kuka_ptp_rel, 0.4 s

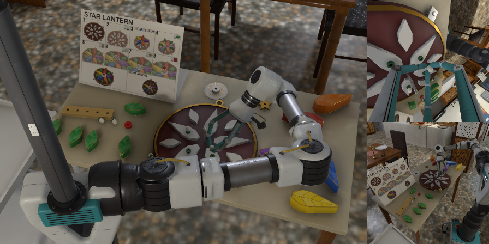R joints 74 90 -86 92 -55 90 63, 356 -391 75, -25 57 -78, -31 72 63, 12, tips 0 -10 199, 12 6 199, -12 6 199. Torso joints 294. Base. Camera -511 -263 1304, 63 -2 -78, -8 -100 -4

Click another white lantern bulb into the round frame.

PTP_REL {A1 -0.88, A2 -0.34, A3 -0.29, A4 -0.39, A5 -0.04, A6 -0.94, A7 -0.71}
GRIP(0.0)
